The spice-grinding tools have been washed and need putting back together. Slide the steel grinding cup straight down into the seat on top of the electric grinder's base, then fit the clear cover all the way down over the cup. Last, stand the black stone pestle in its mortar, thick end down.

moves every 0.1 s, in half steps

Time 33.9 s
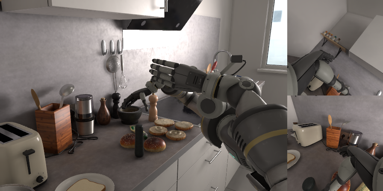C514 R488579511479583448407500536080t512479597i518600598m503601599r489601596l477595580e564586576 L515517414459496591587528541081t513510603i518411604m503410605r489410602l476412586e566574322

R540522451502478499500
R524518467
R512512483499496498500
hold
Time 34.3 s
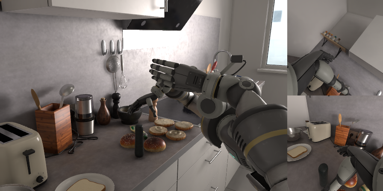C514 R495583503485583447404500526080t512479597i518600598m503601599r489601596l477595580e564587576 L515517414459496591587528541081t513510603i518411604m503410605r489410602l476412586e566574322

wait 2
Rl499502498
Rt500501500i500499501m500499500r500499501
Rt500504503i501495504m501497502r500484503l499496503
Rt503507504i502492505m501493504r501448494l502468509
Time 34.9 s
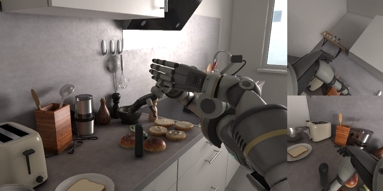C514 R495583503486583447403500526080t512480598i518599599m504600599r489596597l477593582e564587576 L515517414459496591587528541081t513510603i518411604m503410605r489410602l476412586e566574322

Rt503509505i502491505m501491505r502438471l505444493
Rt500507503i501493503m501492504r502457458l505447468
Rr501484471l502473462
hold
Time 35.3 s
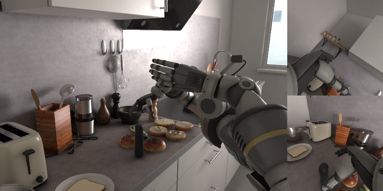C514 R495583503486583447403500526080t514489603i520589604m505590605r491534561l481532559e564587576 L515517414459496591587528541081t513510603i518411604m503410605r489410602l476412586e566574322

Rr500500498
Rr501500498
Rl500500499
Rr500500498
Rr500500497
Rr500500498
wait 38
R499502498t500502501i500499501m500499501
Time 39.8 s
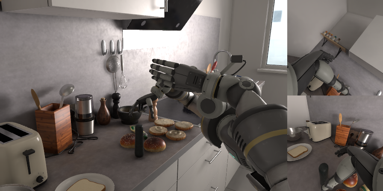C514 R495583503486583447403500526080t513489603i520589604m505590605r492533556l482532551e564587576 L515517414459496591587528541081t513510603i518411604m503410605r489410602l476412586e566574322

R497516490t499509501i500492501m500495500
R493532479t500513501i500488501m500492500
R492540475t500513501i500488501m500490500
R494542474t500505500i500496500m500490500
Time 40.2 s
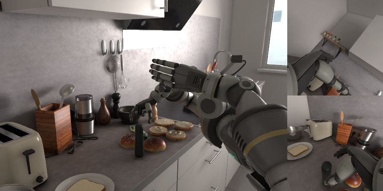C514 R494588500486583447403500526068t513500604i520579605m505583605r492533556l482532551e564587576 L515517414459496591587528541081t513510603i518411604m503410605r489410602l476412586e566574322

R494540477t500503500i500496500m500495500
R495532481t500501500i500501500m500499500
R497518490t500506500i500499500m500498500r500500499l500500499
Rt500501500m500498500
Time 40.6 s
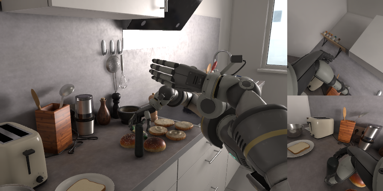C514 R493595495486583447403500526058t513505605i520575606m505576605r492533556l482532550e563586576 L515517414459496591587528541081t513510603i518411604m503410605r489410602l476412586e566574322

Rt500502500i500499500
Rt500498500i500499500m500499500
Rt500501500m500498500
Rt500504500i500496500m500495500
Rm500495500
Rt500504500i500496500m500495500
